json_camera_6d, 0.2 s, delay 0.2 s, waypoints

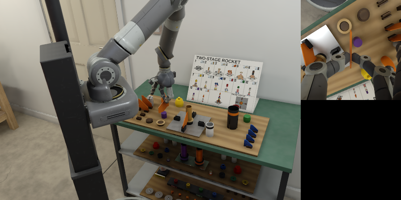R 86 -7 1514, 5 84 54, -48 -46 75, 0, tips 0 -12 175, 30 103 173, 0 9 178, -30 95 176. Base. Camera 912, -9 -86 -50
{"arm": {"position": [0.086, -0.007, 1.514], "rotation": [-0.875, 0.301, -0.378, -0.481, -0.455, 0.750], "gripper": 0.000, "thumb": [0.000, -0.012, 0.175], "index": [0.030, 0.103, 0.173], "middle": [0.000, 0.009, 0.178], "ring": [-0.030, 0.095, 0.176]}, "base": [0.000, 0.000, 0.000]}

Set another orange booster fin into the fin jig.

{"arm": {"position": [0.149, -0.010, 1.477], "rotation": [-0.951, -0.085, 0.296, 0.290, -0.570, 0.769], "gripper": 0.000, "thumb": [0.000, -0.004, 0.172], "index": [0.030, 0.102, 0.173], "middle": [0.000, -0.005, 0.171], "ring": [-0.030, 0.095, 0.176]}, "base": [0.000, 0.000, 0.000]}
